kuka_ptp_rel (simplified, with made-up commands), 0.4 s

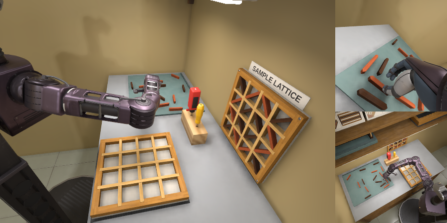R joints 66 70 -73 101 91 -50 -17, 496 -264 67, 0 0 -100, 73 68 0, 20, tips 13 23 105, 20 55 106, 6 56 105, -9 34 55, -18 33 50. Torso joints 633. Base. Camera -169 -704 614, 72 33 -61, 45 -89 5

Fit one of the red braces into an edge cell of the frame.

PTP_REL {A1 -2.81, A2 -0.81, A3 -0.77, A4 -1.38, A5 -0.94, A6 3.13, A7 -1.23}
GRIP(20.0)
